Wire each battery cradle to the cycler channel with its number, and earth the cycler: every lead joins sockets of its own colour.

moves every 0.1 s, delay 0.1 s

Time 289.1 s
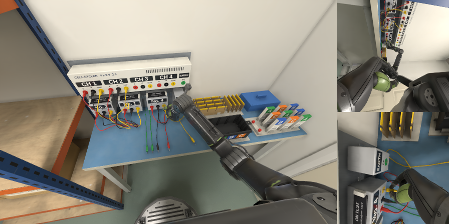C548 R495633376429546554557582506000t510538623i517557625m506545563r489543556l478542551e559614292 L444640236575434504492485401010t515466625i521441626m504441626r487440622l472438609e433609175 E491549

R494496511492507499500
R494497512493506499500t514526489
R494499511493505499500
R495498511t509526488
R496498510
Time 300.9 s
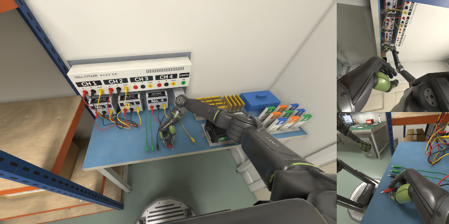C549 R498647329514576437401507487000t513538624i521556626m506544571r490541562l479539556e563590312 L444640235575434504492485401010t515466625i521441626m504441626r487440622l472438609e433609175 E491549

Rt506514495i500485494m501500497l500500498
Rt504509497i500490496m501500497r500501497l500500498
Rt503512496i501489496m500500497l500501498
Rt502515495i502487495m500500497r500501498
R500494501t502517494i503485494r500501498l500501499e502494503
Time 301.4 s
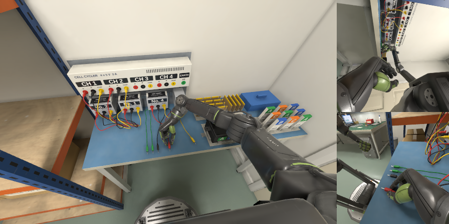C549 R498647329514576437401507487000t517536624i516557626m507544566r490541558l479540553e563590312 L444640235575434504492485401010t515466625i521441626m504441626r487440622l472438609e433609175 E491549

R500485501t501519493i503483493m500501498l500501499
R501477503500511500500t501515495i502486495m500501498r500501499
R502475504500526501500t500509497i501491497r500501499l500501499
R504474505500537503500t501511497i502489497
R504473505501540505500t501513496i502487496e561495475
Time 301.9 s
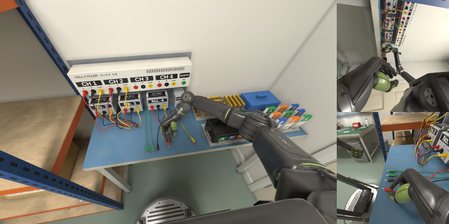C549 R498638330498577436401507511000t516536624i516557626m507545563r490543556l478541551e574588311 L444640235575434504492485401010t515466625i521441626m504441626r487440622l472438609e433609174 E491549

R504473506502541506500t502515495i503484494e557490473
R502474507503541506500t501517494i503482493
R500475507501537502500
R498478506497532498500t501515495i502484494
R497479507493529496500e511486498
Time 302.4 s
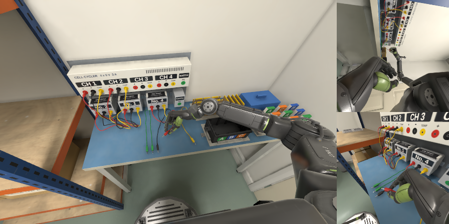C549 R498625335453577457432500573000t516537624i516557626m507545562r490543556l478542551e600582299 L444640236575434504492485401010t515466625i521441626m504441626r487440622l472438609e433609175 E491549

R497480509490530495500t502517494i503483493e501502498
R498479511486532494500t502520492i504480491e494509501
R498479513483535494500
R498479514481536495500
R498479515479536498500
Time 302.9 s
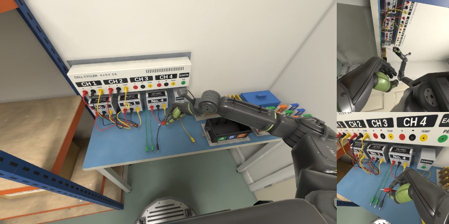C549 R496613341439574470484525595000t515537624i519557626m507545562r490543556l478542551e600581299 L444640235575434504492485401010t515466625i521441626m504441626r487440622l472438609e433609175 E491549

R498481515477535501500
R498483515476534505500
R498484515477534507500t506519493i501480491
R499485514478533510500
R498486513479533513500e493501504
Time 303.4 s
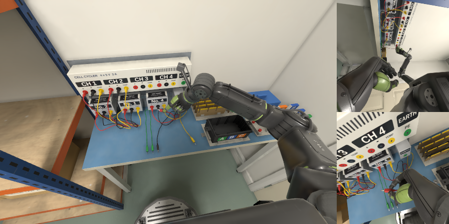C549 R495604349420559486535563569000t514537624i516557626m507545562r490543556l478542551e592580306 L444640235575434504492485401010t515466625i521441626m504441626r487440622l472438609e433609175 E491549

R498489513480532516500t505516494i503484494
R498490513483532518500t503510497i502490497
R498492514485533519500t502509497i501491497
R496492514488534520500i501490497
R494492516492530519500e479536489
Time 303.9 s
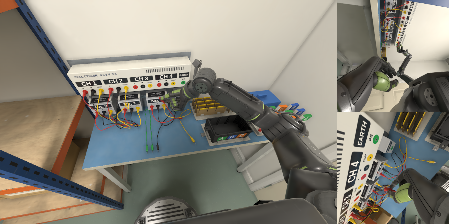C549 R493597358408532524537591520000t517537624i516558626m507545562r490543556l478542551e589584306 L444640235575434504492485401010t515466625i521441626m504441626r487440622l472438609e433609175 E491549

R493492519496526517500e453558482
R495497521497519511500i502488496e446554482
R497501522498510505500t501511496i502486495e458529491
R498500517t501513495i503484494e477509499
R499500508t501512496i502486495e490502501
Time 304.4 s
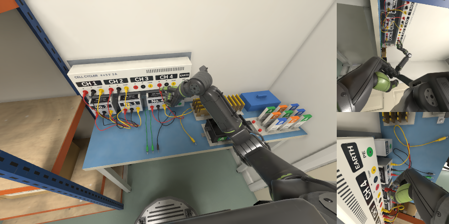C549 R491595369416516552520598503000t517537624i516558626m507545562r490543556l478542551e571604299 L444640235575434504492485401010t515466625i521441626m504441626r487440622l472438609e433609175 E491549

Rt501510497i502489496
Rt501508498
Ri502490497
hold
Rt501510497
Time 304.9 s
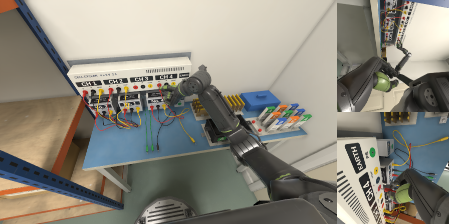C549 R491595370416516552520598503000t516536624i516557626m507545562r490543556l478542551e568605300 L444640235575434504492485401010t515466625i521441626m504441626r487440622l472438609e433609175 E491549

hold
hold
hold
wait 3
R501499502
R501500503e494503498
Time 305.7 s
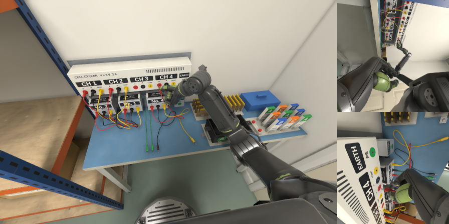C549 R491595370416516552521598503000t516536624i516558626m507545562r490543556l478542551e568605300 L444640235575434504492485401010t515466625i521441626m504441626r487440622l472438609e433609175 E491549

R501500504e490505498
R500500505e490504499
R500500506e490502500
R500499505e491502500
R499499503
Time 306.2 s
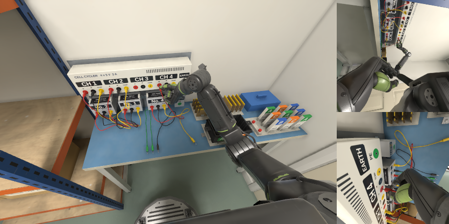C549 R491595373416516552521598503000t516536624i516558626m507545562r490543556l478542551e564607299 L444640235575434504492485401010t515466625i521441626m504441626r487440622l472438609e433609175 E491549

Rt501511496i501487495
R500499502t502513496i502485495
Rt502515495i503483494
Rt503519493i504479491
R500499503497501500500t503526488i505472486
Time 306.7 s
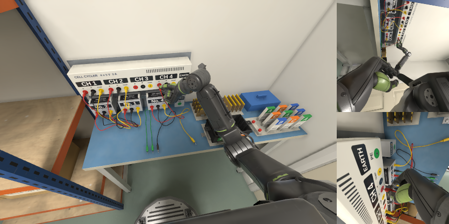C549 R491595373416516552521598503000t515537624i516557626m507545562r490543556l478542551e562607299 L444640236575434504492485401010t515466625i521441626m504441626r487440622l472438609e433609175 E491549

R499498505494502499500t504527488e487495506
R498496507491503499500i505472486
R497496508489503498500i505471486
R497497509489503498500
R496497510490503499500
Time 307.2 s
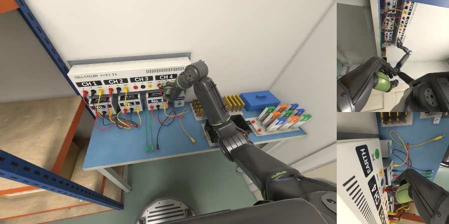C548 R490595375419526552523597488000t513538624i517557626m507545562r490543556l478542551e557604303 L444640236575434504492485401010t515466625i521441626m504441626r487440622l472438609e433609175 E491549

R495497511491502499500
R496497510492502499500
R497498509495502499500t509525489
R498498509
R499498508
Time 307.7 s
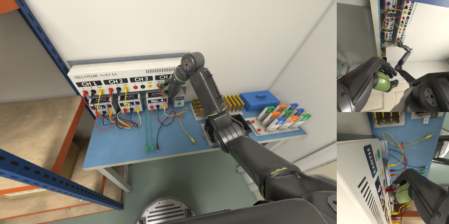C548 R490594377421535550524593474000t511540623i516558626m507545562r490543556l478542551e552598309 L444640236575434504492485401010t515466625i521441626m504441626r487440622l472438609e433609176 E491549

R500497509
hold
R498497508t512523490i506469485
R497498508
R496498508
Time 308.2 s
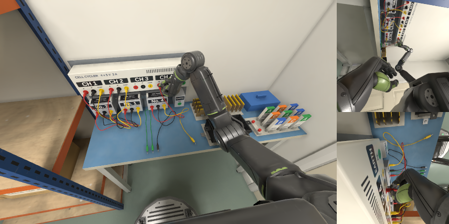C548 R490594378421535550525593474000t510541622i516559627m507545562r490543556l478542551e553597309 L444640236575434504492485401010t515466625i521441626m504441626r487440622l472438609e433609176 E491549

Rt508523490
hold
hold
R498499504t505512496i503483494
R500499500t501500500i500499500
R500500499t501497500i500502500
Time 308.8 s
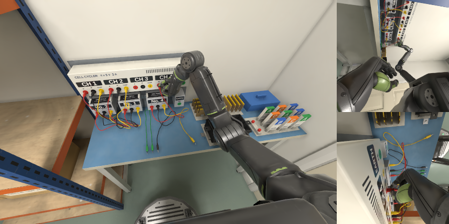C548 R490594378421535550525593474000t508542622i515560627m507545562r490543556l478542551e552597309 L444640236575434504492485401010t515466625i521441626m504441626r487440622l472438609e433609176 E491549

R500500499t501496500i499503499
R500499498
R503498496i500502500
R509497491
R514497486500498500500t501500500m500500501r500500501l500500501e518504496
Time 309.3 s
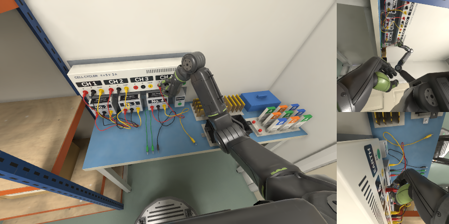C549 R490594376421534551524594475002t509537622i515563626m507545562r490543556l478542551e554598307 L444640235575434504492485401010t515466625i521441626m504441626r487440622l472438609e433609175 E491549

R514501481502487497500t503498501i500498499m500499505r500500503l500499504e528499498
R512506480504474494500t504497502i500497499m500499504r500499504l500499503e528495500
R508508482507464492500t504497502m500499507r500498507l501498505e522492503
R504509485510459491500t503498501r500499504l500500503e518488506
R501511486513457491500i500499500r499501503l500500503e521483507
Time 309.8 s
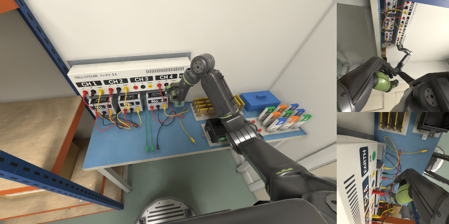C549 R496595366411538525537592491003t513535624i515562626m507544567r490541560l478540555e565597307 L444640235575434504492485401010t515466625i521441626m504441626r487440622l472438609e433609175 E491549

R499512486516458492500m499500502r500500502l500500502e518486505
R497513485518458494500i500499500m499500502r500500502
R495514483520459496500m500500502
R494515482522460498500m500500502r500499501l501500501
R493517482523461501500m500500502r500499501
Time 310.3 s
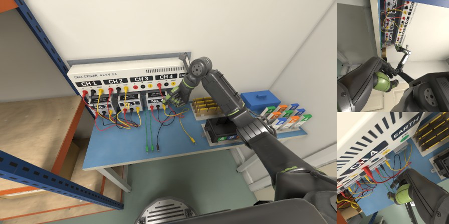C549 R495603356419551471534581549003t515534624i515561626m506543572r490541565l478540558e573593308 L444640235575434504492485401010t515466625i521441626m504441626r487440622l472438609e433609175 E491549

R493517482524461504500
R492519481525461506500l500499501
R492519481525462508500
R492520481524462511500
R492520482522463514500
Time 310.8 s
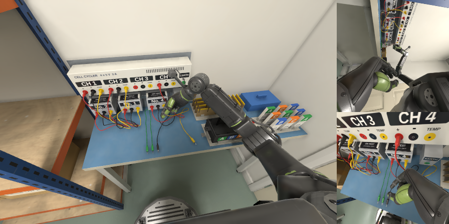C549 R491613345445566449479548585003t515534624i516560626m506543574r490540566l479539560e578598302 L444640235575434504492485401010t515466625i521441626m504441626r487440622l472438609e433609175 E491549

R492521483520462515500
R491523484514460513500
R490524485509457509500
R489524486505455506500
R489524487504454504500
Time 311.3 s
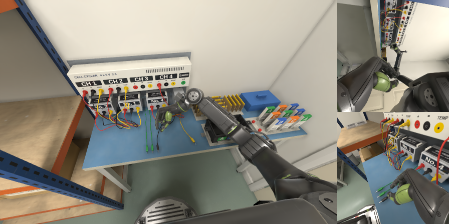C549 R488624337466572440422515561003t515534624i516560626m506543574r490540566l478539560e573603300 L444640236575434504492485401010t515466625i521441626m504441626r487440622l472438609e433609175 E491549

R490523489504455503500
R493521491504460502500
R496521494503474500500
R499520496501489500500
R501513498
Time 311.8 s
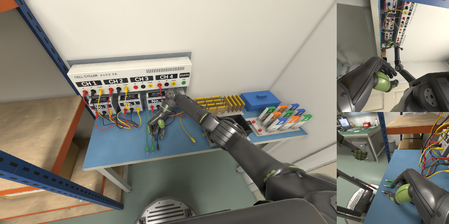C549 R485638330514576436401507487003t515534624i516560626m506543574r490540566l478539560e549596309 L444640235575434504492485401010t515466625i521441626m504441626r487440622l472438609e434609174 E491549

R501504499501500500500
R501500500
hold
hold
hold
R502502494
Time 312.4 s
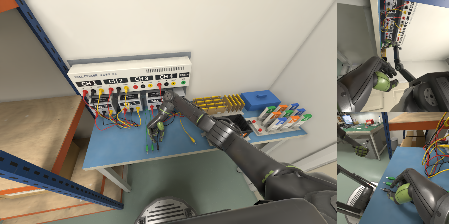C549 R484641329515576437401507485003t515534624i516560626m506543574r490540566l478539560e547596309 L444640235575434504492485401010t515466625i521441626m504441626r487440622l472438609e433609175 E491549

R502505490500501500500
R502509492
R501511497
R501511499
R500508500
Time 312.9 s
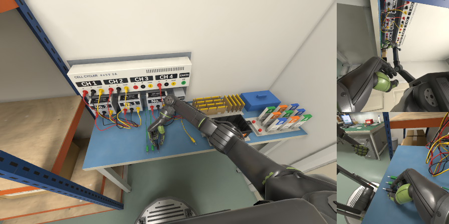C549 R485644327515576437401508486003t515534624i516560626m506543574r490540566l478539560e549599307 L444640235575434504492485401010t515466625i521441626m504441626r487440622l472438609e433609175 E491549

hold
R501502500
hold
Ri499502500
hold
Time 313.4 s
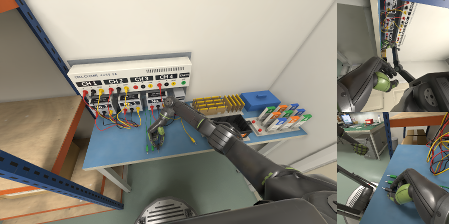C549 R485647327515576437401507486003t515534624i516559625m506543574r490540566l478539560e548599307 L444640236575434504492485401010t515466625i521441626m504441626r487440622l472438609e433609175 E491549

Ri499503500
R502500501
Rt500504500i500498500
hold
Rt500504500
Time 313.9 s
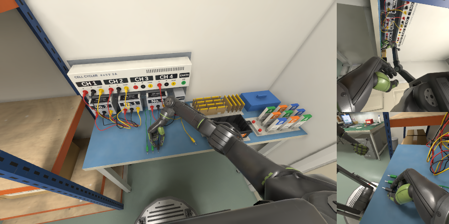C549 R485647327515576437401507486003t515534624i516560625m506543574r490540566l478539560e548599307 L444640236575434504492485401010t515466625i521441626m504441626r487440622l472438609e433609175 E491549

Rt500503499
Rt501511496i501490496m500500498r500500498l501501498
Rt502518493i503483493m500500497r500500497
Rt502518493i503482493m500500497l501500497
Rt501512496i502488496m500500497r500500497l501500497
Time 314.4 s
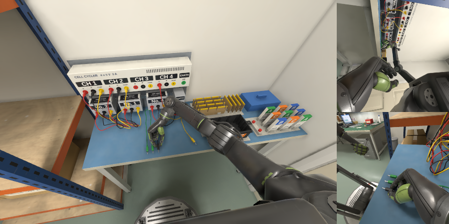C549 R485647327515576437401507486000t515537624i516558625m506543572r490540564l479539558e548599307 L444640235575434504492485401010t515466625i521441626m504441626r487440622l472438609e433609175 E491549

Rt501509497i502490497m500500497r500500497
Rt501511496i502488496m500500497r500500497l500500498
Rt501514495i502486495m500500497r500500497l500500498
R501495500t501507498i501493498m500500497l500500498
R502486501t501509497i501491497m500500497r500501497l500501498
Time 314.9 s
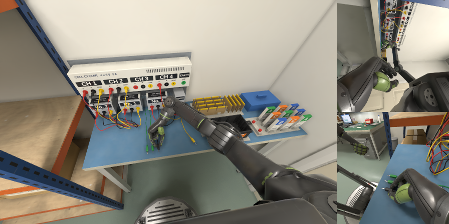C549 R485647327515576437401507486000t515537624i516558625m506544568r490540560l479539555e548599307 L444640235575434504492485401010t515466625i521441626m504441626r487440622l472438609e433609175 E491549

R503478503500509501500t501507498i501493497m500500497l500501498
R505475504500524502500m500500497
R509475505500535503500i501492497m500501498r499501499l500501499e555516480
R511474506501539504500m500501498l500501499
R511473507502541505500t502510497i502490497r499501499
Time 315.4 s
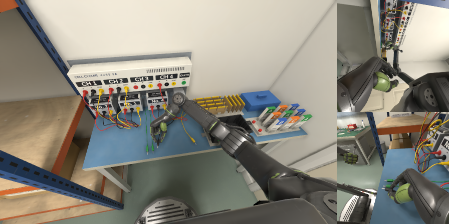C549 R486637329494577436401505516000t515537624i516558625m506544564r490541557l479541552e563603302 L444640235575434504492485401010t515466625i521441626m504441626r487440622l472438609e433609175 E491549

R511473507503541506500t502512496i502488496r500502499
R510472508501540503500t502514495i502486495
R509473510496539498500t502516494i502484494
R508474512490538494500t502514495i502486495
R508475514485538493500t503515494i503485494e497499504
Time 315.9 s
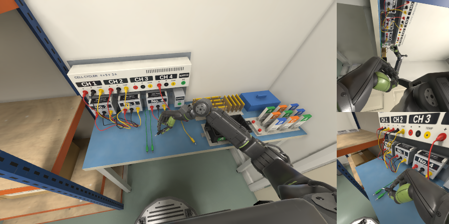C549 R490624334453577457433500574000t515537624i516558625m506545563r490543556l478541551e585608288 L444640236575434504492485401010t515466625i521441626m504441626r487440622l472438609e433609175 E491549

R508477515482537494500t503517494i503483493
R508478516480536495500
R508479516478536497500
R508481516477535500500
R508483516477534503500
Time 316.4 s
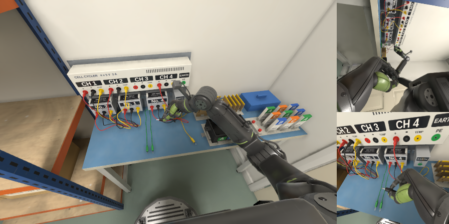C549 R494611342435571474500535594000t515537624i516558625m506545562r490543556l478541551e581606293 L444640235575434504492485401010t515466625i521441626m504441626r487440622l472438609e433609175 E491549

R508484516477533506500
R508485516477533510500
R508487515478533513500t502511496i502488495
R507488515480533515500t502513496i502486495e496499502
R505489515483533517500t502511496i502488496e499501499
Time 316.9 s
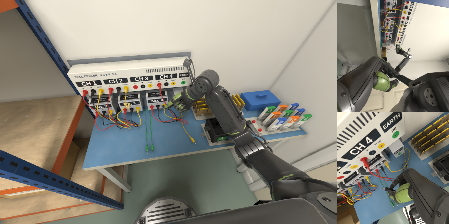C549 R498602351417555490538569561000t515537624i516558625m506545562r490543556l478541551e571606298 L444640235575434504492485401010t515466625i521441626m504441626r487440622l472438609e433609175 E491549

R505490515485533519500t502509497i502490497
R504492514487533520500t502506498i501493498
R502494517491532519500
R501494521494529517500
R500496523497520513500
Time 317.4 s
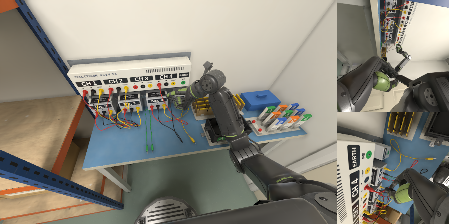C549 R500597360409527532533593514000t515537624i516558625m506545562r490543556l478541551e566611294 L444640235575434504492485401010t515466625i521441626m504441626r487440622l472438609e433609175 E491549

R500499523499509506500
R500500518
R500499509500501500500
hold
hold
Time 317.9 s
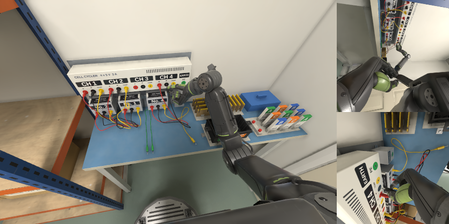C549 R500595372416516553520598503000t515537624i516558625m506545562r490543556l478541551e561611294 L444640235575434504492485401010t515466625i521441626m504441626r487440622l472438609e433609175 E491549

hold
hold
hold
hold
hold
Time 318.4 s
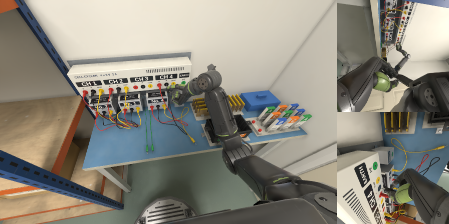C549 R500595372417516553521598503000t515537624i516558625m506545562r490543556l478541551e561611294 L444640235575434504492485401010t515466625i521441626m504441626r487440622l472438609e433609175 E491549

hold
hold
hold
hold
hold
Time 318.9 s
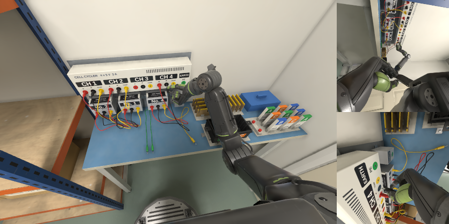C549 R500595372417516553521598503000t515537624i516558625m506545562r490543556l478541551e561611294 L444640235575434504492485401010t515466625i521441626m504441626r487440622l472438609e433609175 E491549

hold
hold
hold
R499499502t500506498i501492497
R499499504
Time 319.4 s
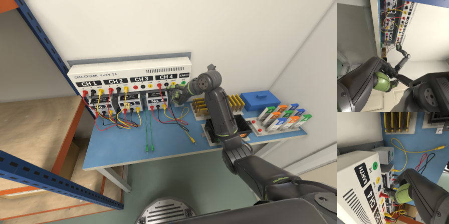C549 R500595372417516553521598503000t515537624i516558625m506545562r490543556l478541551e561611294 L444640235575434504492485401010t515466625i521441626m504441626r487440622l472438609e433609175 E491549

R499499505
R499499505
R499500506
R500500506
hold
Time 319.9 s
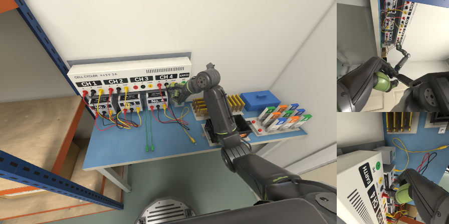C549 R499595374417516553521598503000t514536624i516558625m506545562r490543556l478541551e560610296 L444640235575434504492485401010t515466625i521441626m504441626r487440622l472438609e433609175 E491549

R500499502t502508498i501492497
Rt503510497i502490496
Rt503512496i502488495
R500499502t504516495i503484494
R500498503497501500500t505523491i504478490
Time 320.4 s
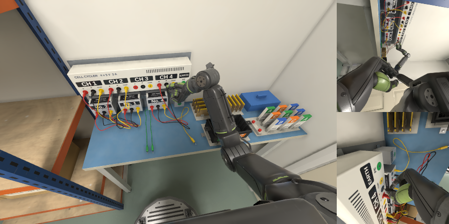C549 R499595375416516553521598503000t514537624i516558624m506545562r490543556l478541551e560610296 L444640236575434504492485401010t515466625i521441626m504441626r487440622l472438609e433609175 E491549

R499498505494501499500t505525489i505476488
R498497507492502499500i504475488
R497497509490503499500e494485515
R497497510489503498500e498481518
R497497510489503498500e502479518
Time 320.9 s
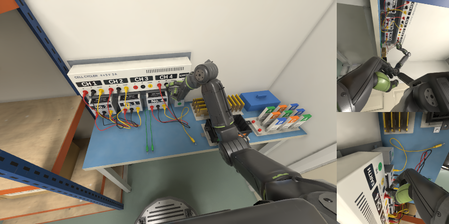C548 R499595376418523552522597491000t513539623i517558625m506545562r490543556l478541551e557606301 L444640236575434504492485401010t515466625i521441626m504441626r487440622l472438609e433609175 E491549

R496497511490503499500t508522490e501480517
R496498512492502499500e499483514
R497498511t511521492e498489509
R498498510499501500500t509521491e499494505
R499498509
